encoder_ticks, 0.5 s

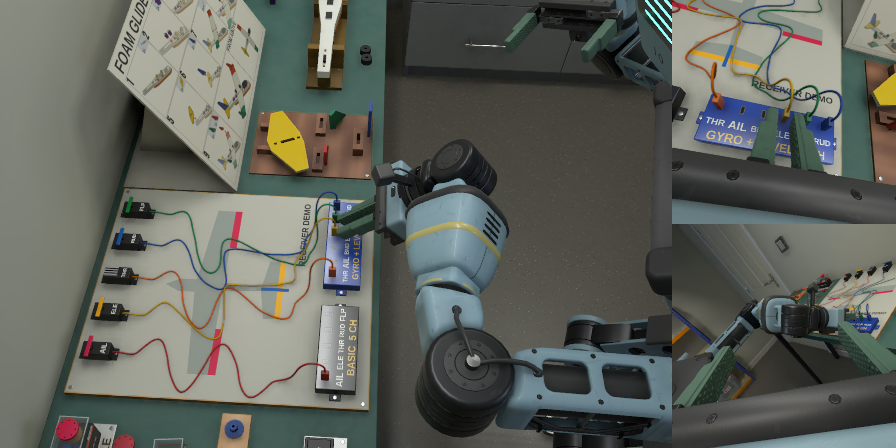R joints 69 50 8 142 -76 60 26, 382 -166 259, 38 92 -9, 84 -38 -39, 110. L joints 126 20 -92 106 -136 96 97, 609 71 47, 73 18 -66, 23 -97 0, 15. Torso joints 310. Camera 455 672 914, 16 -56 -81, -96 -29 1
2830,2619,2135,3660,1182,2732,2344,110,3485,2277,1003,3251,500,3138,3152,15,310

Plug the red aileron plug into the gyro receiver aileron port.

2838,2621,2134,3658,1185,2732,2348,110,3498,2463,1020,3421,518,3139,3129,15,308
